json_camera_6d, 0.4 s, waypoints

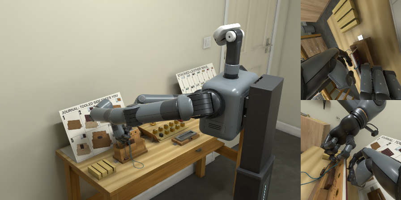R -162 202 1940, -12 99 1, -87 -11 -48, 0, tips 17 39 107, 24 51 109, 6 44 67, -13 42 60. L -121 199 1890, 64 33 69, -5 -88 47, 4, tips 17 -31 107, 25 -61 109, 6 -44 75, -13 -40 67. Base. Camera 1058, 1 -92 -39
{"right": {"position": [-0.162, 0.202, 1.940], "rotation": [0.476, 0.064, -0.877, -0.871, -0.105, -0.481], "gripper": 0.000, "thumb": [0.017, 0.039, 0.107], "index": [0.024, 0.051, 0.109], "middle": [0.006, 0.044, 0.067], "ring": [-0.013, 0.042, 0.060]}, "left": {"position": [-0.121, 0.199, 1.890], "rotation": [-0.764, 0.340, 0.548, -0.051, -0.879, 0.473], "gripper": 0.004, "thumb": [0.017, -0.031, 0.107], "index": [0.025, -0.061, 0.109], "middle": [0.006, -0.044, 0.075], "ring": [-0.013, -0.040, 0.067]}, "base": [0.000, 0.000, 0.000]}

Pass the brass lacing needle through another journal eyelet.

{"right": {"position": [-0.184, 0.154, 1.942], "rotation": [0.440, 0.136, -0.888, -0.881, -0.129, -0.456], "gripper": 0.000, "thumb": [0.018, 0.041, 0.106], "index": [0.024, 0.048, 0.106], "middle": [0.006, 0.044, 0.068], "ring": [-0.013, 0.042, 0.060]}, "left": {"position": [-0.091, 0.179, 1.826], "rotation": [-0.818, 0.211, 0.535, 0.010, -0.924, 0.381], "gripper": 0.005, "thumb": [0.017, -0.031, 0.108], "index": [0.026, -0.062, 0.108], "middle": [0.006, -0.044, 0.075], "ring": [-0.013, -0.040, 0.067]}, "base": [0.000, 0.000, 0.001]}
